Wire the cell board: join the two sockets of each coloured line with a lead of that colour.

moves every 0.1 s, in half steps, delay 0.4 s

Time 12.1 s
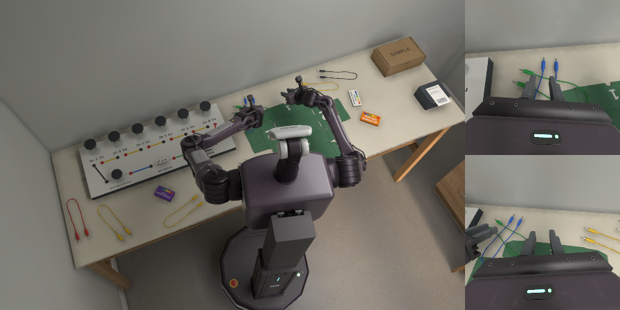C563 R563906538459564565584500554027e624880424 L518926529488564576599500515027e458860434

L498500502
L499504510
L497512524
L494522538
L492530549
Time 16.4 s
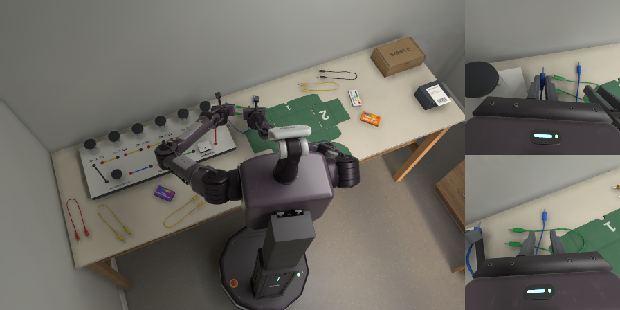C563 R524927528499564577600500501030e597880434 L490923530512567573599485498010e434852422

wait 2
R504498498 L504498498
R508498499
L504498498
hold
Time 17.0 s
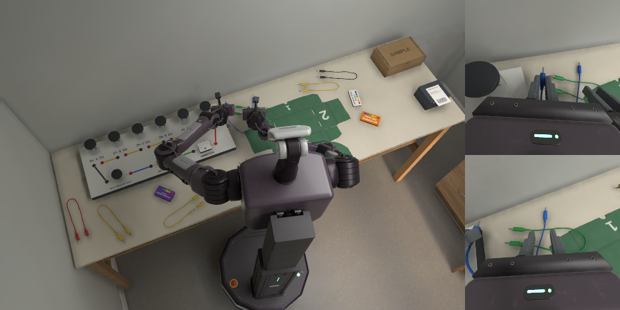C563 R524927528499564577600500501030e597880434 L490923530512567573599485498010e434852422

hold
hold
R505500505500494500500
R513502514500484500500
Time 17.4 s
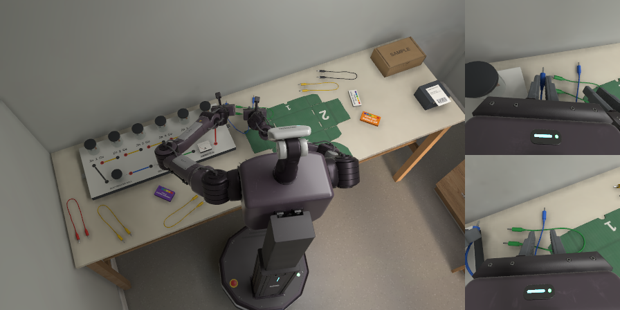C563 R525927528499564577600500501030e598880434 L490923530512567573599485498010e434852422

R522510533500472500500
R524518549500464502500
R514528556500472502500
R499534556500486500500
R488532553500494500500
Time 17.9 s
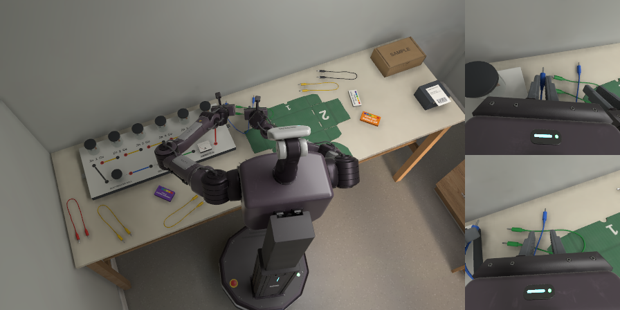C563 R526928531493564576599499510030e601880433 L490923530512567573599485498010e434852422

R487528543 L498498498
R493516525
R499506512500500500470
hold
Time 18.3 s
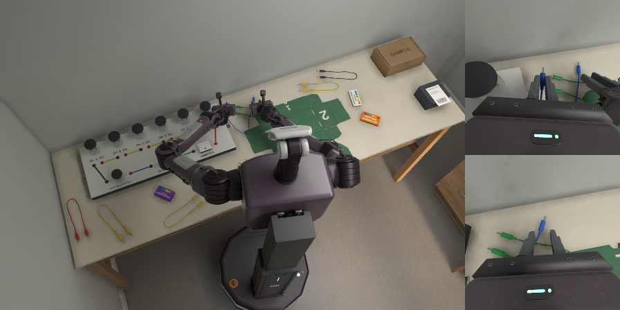C563 R528934542480564574597500526030e599878436 L491923530511567573599485498010e434852422

R504500500
R500498500500500500510
R500498498500500500510
hold
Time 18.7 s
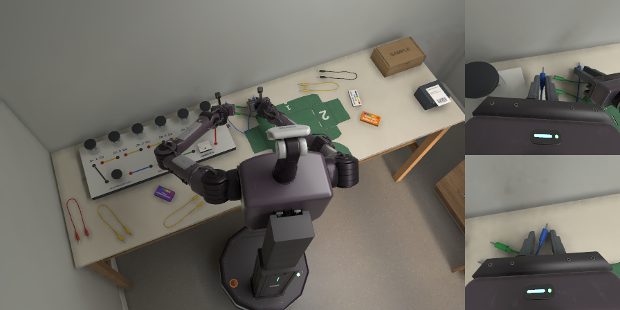C563 R526938549479564574596500527030e592875440 L490923530512567573599485498010e434852422

hold
hold
hold
hold
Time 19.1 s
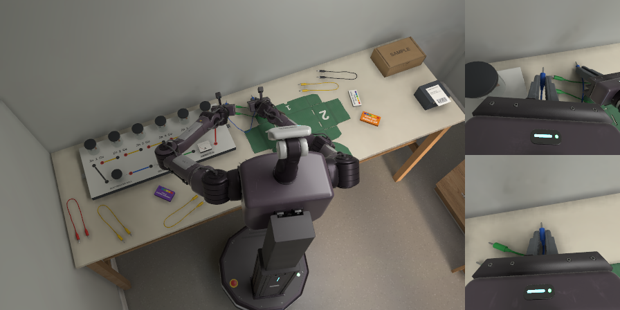C563 R526938549479565574596500527012e591875440 L490923530512567573599485498010e434852422

hold
hold
hold
hold
hold
R502498498500500500469
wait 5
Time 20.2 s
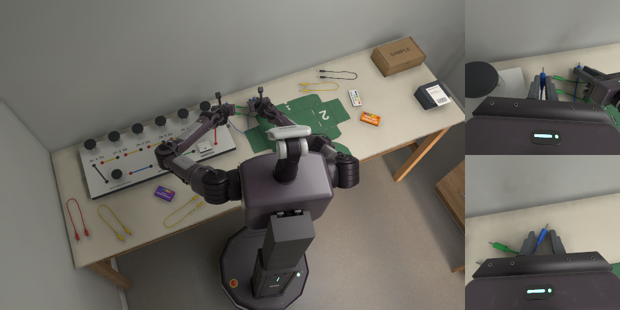C563 R526938549480565573596500527031e591875440 L490923530512567573599485498010e434852422

hold
hold
hold
hold
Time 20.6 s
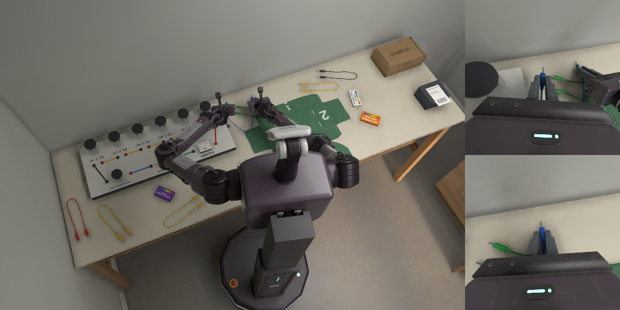C563 R526938549479565573596500527011e591874440 L490923530512567573599485498010e434852422

R502486496
R502470496
R502442496
R500418496500502504500 L500496496500498498500
R495420487494514517500 L495492493496486485500
R489436473488530533500 L487486488492474469500
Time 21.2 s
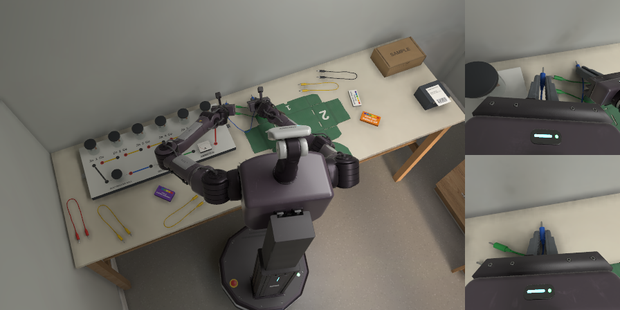C563 R526936549480565573596500527011e593875440 L490923530512567573599485498010e434852422

R475452453482548552500e474534461 L478478481488460450500
R467466438476560568500e456544445 L469470476485446438500
R464472429472566571500e449540440 L463466474482440433500
R464472429472570571500e444530443 L463466474480438431500
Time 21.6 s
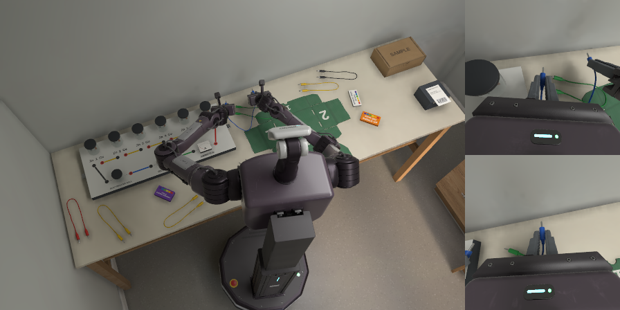C563 R525921547479565573598510519011e597876438 L489922529512568573597477506010e433853420

R464472431472570571500e442522447 L465468474480438433500
R466472432472570571500e441514451 L467468474479438435500
R466472430472572569500e460506467 L469466474477438435500
R464472427472572567500e485502490 L465466474477436435500
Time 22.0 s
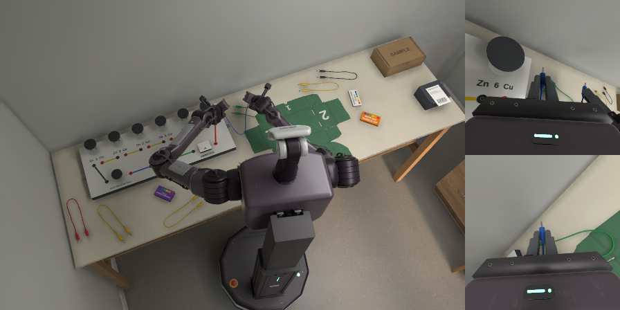C563 R518913533478568570578555470011e587886425 L482915524515570570565440546010e428855411

R464472429470572567500e495498505 L465468476475434435500
R466470432470574567500e491494509 L467468476475434437500
R464470431470574565500e488492513 L467466474475434439500
R464472431470574565500e486490516 L465466474473436438500
